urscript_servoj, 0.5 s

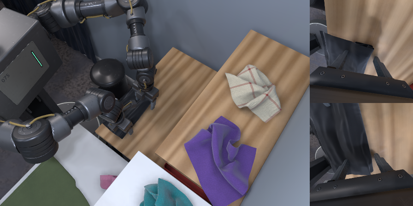R joints 106 -3 -112 86 -61 16 -77, 520 40 816, 3 12 -99, 98 -19 0, 75. L joints 107 26 -114 96 -65 17 59, 550 190 816, -2 -12 -99, 98 -19 0, 75. Torso joints 589. Base. Camera 858 -269 1842, -23 41 -88, 90 44 -3
servoj([1.8579, -0.0569, -1.9573, 1.5053, -1.0615, 0.2847, -1.3428]) # right
rq_move(81) # right
servoj([1.8589, 0.4623, -1.9969, 1.6732, -1.1425, 0.2891, 1.0282]) # left
rq_move(82) # left
set_torso([0.589])
set_base([0.000, 0.000, 0.0000])

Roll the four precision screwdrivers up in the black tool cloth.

servoj([1.8555, -0.0591, -1.9578, 1.5037, -1.0609, 0.2835, -1.3421]) # right
rq_move(95) # right
servoj([1.8567, 0.4558, -1.9982, 1.6684, -1.1459, 0.2921, 1.0288]) # left
rq_move(96) # left
set_base([0.000, 0.000, 0.0001])
